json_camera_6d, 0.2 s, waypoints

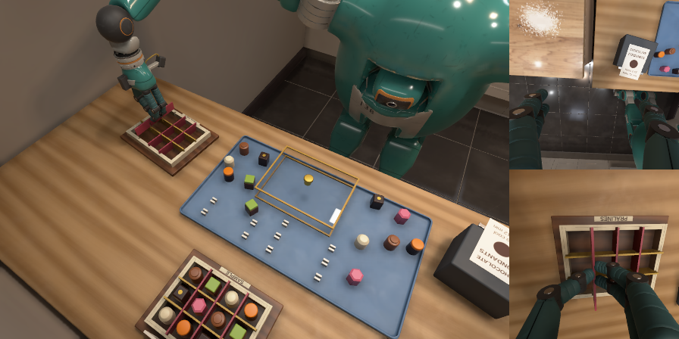R -268 -149 803, 9 65 75, 80 41 -45, 0, tips 0 -8 145, 12 7 146, -12 7 146. L 606 37 363, 1 60 80, -85 -41 32, 126, tips 0 75 145, 12 -74 147, -12 -74 147. Base. Camera 614, -1 -60 -80
{"right": {"position": [-0.268, -0.149, 0.803], "rotation": [0.598, -0.642, 0.480, 0.796, 0.407, -0.447], "gripper": 0.000, "thumb": [0.000, -0.008, 0.145], "index": [0.012, 0.007, 0.146], "middle": [-0.012, 0.007, 0.146]}, "left": {"position": [0.606, 0.037, 0.363], "rotation": [-0.522, 0.685, -0.509, -0.853, -0.411, 0.322], "gripper": 0.126, "thumb": [0.000, 0.075, 0.145], "index": [0.012, -0.074, 0.147], "middle": [-0.012, -0.074, 0.147]}, "base": [0.000, 0.000, 0.000]}

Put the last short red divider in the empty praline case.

{"right": {"position": [-0.268, -0.149, 0.803], "rotation": [0.605, -0.632, 0.484, 0.792, 0.417, -0.445], "gripper": 0.000, "thumb": [0.000, 0.010, 0.136], "index": [0.012, -0.007, 0.139], "middle": [-0.012, -0.008, 0.139]}, "left": {"position": [0.606, 0.037, 0.363], "rotation": [-0.522, 0.685, -0.509, -0.853, -0.411, 0.322], "gripper": 0.126, "thumb": [0.000, 0.075, 0.145], "index": [0.012, -0.074, 0.147], "middle": [-0.012, -0.074, 0.147]}, "base": [0.000, 0.000, 0.000]}
